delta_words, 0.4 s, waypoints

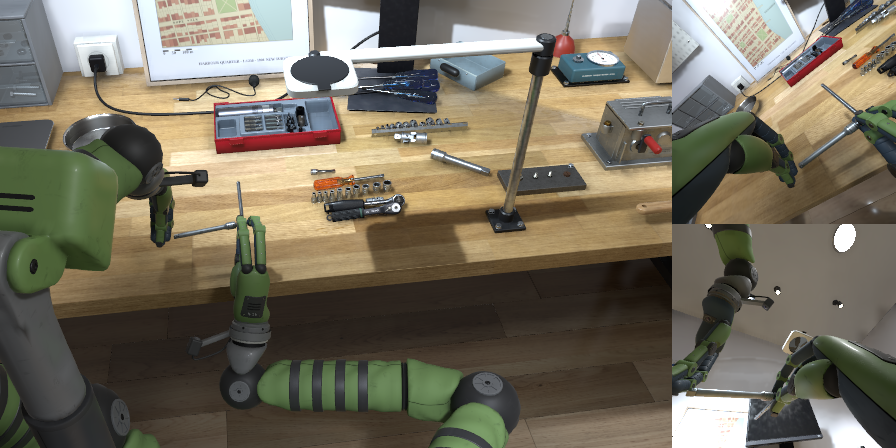R -147 724 813, -13 -30 94, 36 -90 -24, 6, tips 16 30 147, 24 53 144, 6 50 143. L -277 720 788, -9 100 -4, 16 -3 -99, 0, tips 15 -37 145, 24 -46 144, 6 -45 144. Camera 1628, 0 66 75, 100 0 0

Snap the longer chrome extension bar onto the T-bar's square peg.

R right 0 tipaway 0 close 6t503507500i498490496m500500500 L left 3 down 7 tipaway 0t500498499i498503499m500502500
